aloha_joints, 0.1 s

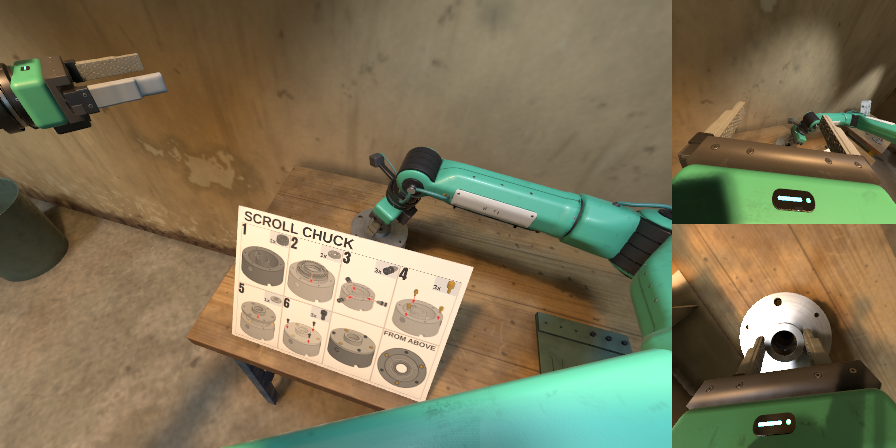R joints 55 49 -69 107 -118 74 17, 590 -212 110, 24 19 -95, 61 -79 0, 56. L joints 51 54 -30 119 -77 39 -9, 577 149 508, 43 -90 -7, -89 -44 14, 110. Torso joints 724. Base. Camera 132 -15 691, 63 -12 -77, -19 -98 0
[0.898, 0.943, -0.531, 2.083, -1.350, 0.678, -0.163, 1.00, 0.966, 0.853, -1.196, 1.869, -2.055, 1.287, 0.294, 0.51, 0.724, 0.000, 0.000, 0.000]

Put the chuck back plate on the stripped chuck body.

[0.897, 0.944, -0.530, 2.084, -1.349, 0.678, -0.163, 1.00, 0.964, 0.854, -1.195, 1.874, -2.058, 1.286, 0.297, 0.41, 0.724, 0.000, 0.000, 0.000]
